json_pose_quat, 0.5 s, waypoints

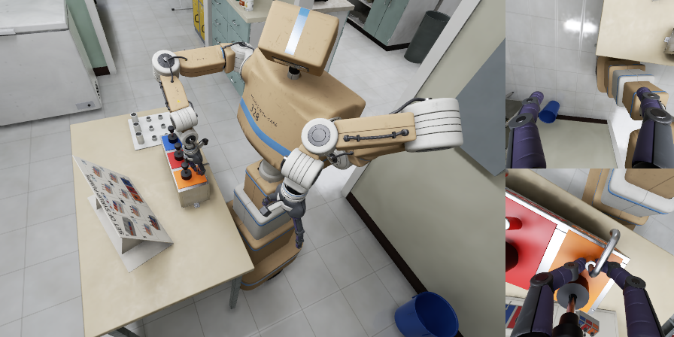R 312 -143 158, -12 0 -99, -27 96 4, 7, tips 0 -11 144, 0 13 146. L 287 334 442, 0 0 -100, 0 -100 0, 126, tips 0 74 146, 0 -74 147. Base. Camera 601 535 1093, -42 -47 -78, -82 57 10
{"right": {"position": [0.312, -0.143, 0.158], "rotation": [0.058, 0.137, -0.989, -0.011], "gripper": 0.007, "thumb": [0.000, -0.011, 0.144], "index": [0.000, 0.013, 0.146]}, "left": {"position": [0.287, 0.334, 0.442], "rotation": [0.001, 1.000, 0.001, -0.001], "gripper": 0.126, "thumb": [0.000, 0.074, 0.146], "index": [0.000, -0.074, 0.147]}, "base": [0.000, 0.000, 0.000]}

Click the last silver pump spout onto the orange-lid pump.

{"right": {"position": [0.312, -0.144, 0.149], "rotation": [0.056, 0.129, -0.990, -0.020], "gripper": 0.000, "thumb": [0.000, 0.027, 0.116], "index": [0.000, -0.040, 0.096]}, "left": {"rotation": [0.000, 1.000, 0.001, -0.001], "thumb": [0.000, 0.075, 0.146]}}
